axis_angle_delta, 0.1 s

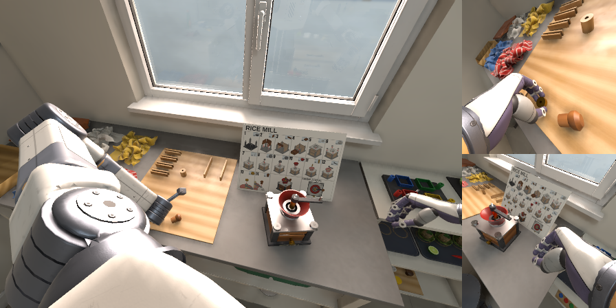R 632 -101 223, -34 26 -90, 61 79 0, 2, tips 15 38 124, 21 55 126, 4 55 126, -12 56 122, -27 58 109. L 209 541 23, 0 0 -100, -2 -100 0, 18, tips 15 -29 124, 24 -63 125, 6 -61 125, -10 -40 64, -21 -40 57. Base. Camera 111 56 754, 53 49 -69, 68 -74 0

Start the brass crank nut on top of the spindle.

right position: 0.0 0.0 0.0; gripper: 0.2; thumb: 0.0 0.0 0.0; index: 0.0 0.0 0.0; middle: 0.0 0.0 0.0; ring: 0.0 0.0 0.0; little: 0.0 0.0 0.0
left position: 0.0 0.0 0.0; gripper: 0.3; thumb: 0.2 -1.0 -0.3; index: -0.1 0.7 -0.2; middle: 0.0 0.4 -0.2; ring: 0.0 0.0 -0.3; little: 0.1 0.0 -0.2
base: 0.0 0.0 0.0
